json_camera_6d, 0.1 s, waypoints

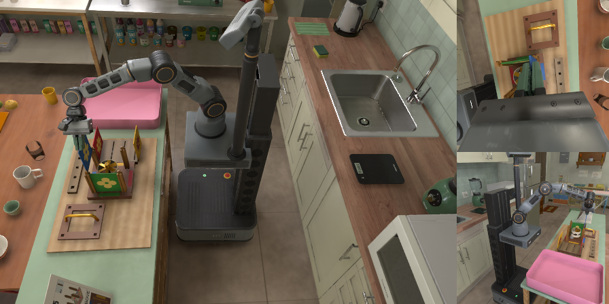R -567 -22 1293, 0 97 26, -99 3 -11, 3. Base. Camera 1336, 7 -62 -78
{"arm": {"position": [-0.567, -0.022, 1.293], "rotation": [0.115, 0.254, -0.960, -0.993, 0.026, -0.112], "gripper": 0.003}, "base": [0.000, 0.000, 0.000]}

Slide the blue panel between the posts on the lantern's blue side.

{"arm": {"position": [-0.568, -0.021, 1.294], "rotation": [0.115, 0.255, -0.960, -0.993, 0.025, -0.113], "gripper": 0.006}, "base": [0.000, 0.000, 0.001]}
